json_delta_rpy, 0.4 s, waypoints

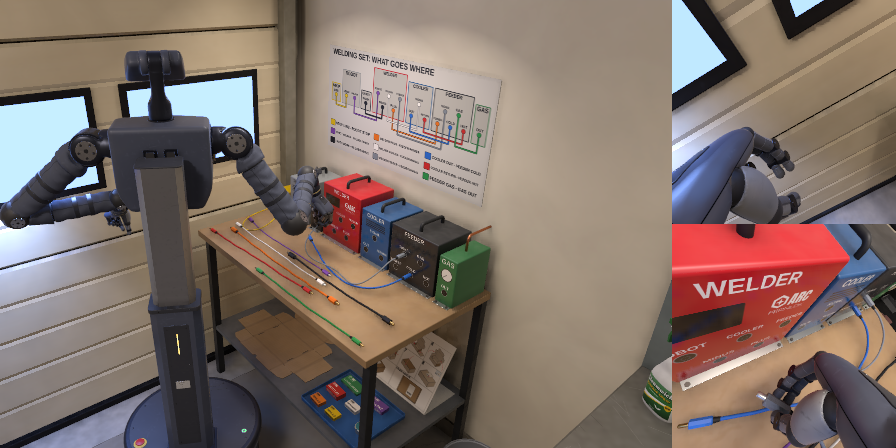R 319 -549 957, 24 20 -95, -45 -84 -29, 11, tips 14 35 124, 23 60 125, 6 60 125, -10 43 56, -22 42 51. L 289 201 986, 16 -11 -98, -86 -50 -9, 23, tips 15 -27 125, 24 -66 126, 7 -66 125, -10 -40 66, -22 -40 59. Base. Camera -1672 -212 1938, 88 -18 -44, -18 -98 3

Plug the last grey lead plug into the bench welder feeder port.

{"right": {"position": {"x": -47.9, "y": -46.9, "z": -11.9}, "rotation": {"roll": 5.2, "pitch": -3.0, "yaw": -24.7}, "grip": 0.00, "thumb": {"thumb_x": 1.4, "thumb_y": 17.1, "thumb_z": -6.0}, "index": {"index_x": -1.4, "index_y": -9.7, "index_z": -3.2}, "middle": {"middle_x": -0.3, "middle_y": -7.4, "middle_z": -3.4}, "ring": {"ring_x": -0.1, "ring_y": 0.2, "ring_z": -0.4}, "little": {"little_x": 0.6, "little_y": -0.9, "little_z": 0.8}}, "left": {"position": {"x": 0.0, "y": 0.1, "z": -0.1}, "grip": 0.25, "thumb": {"thumb_x": 0.2, "thumb_y": 0.0, "thumb_z": 0.0}, "index": {"index_x": 0.0, "index_y": -0.1, "index_z": 0.0}, "ring": {"ring_x": 0.0, "ring_y": 0.4, "ring_z": -0.2}, "little": {"little_x": 0.1, "little_y": 0.0, "little_z": 0.1}}}
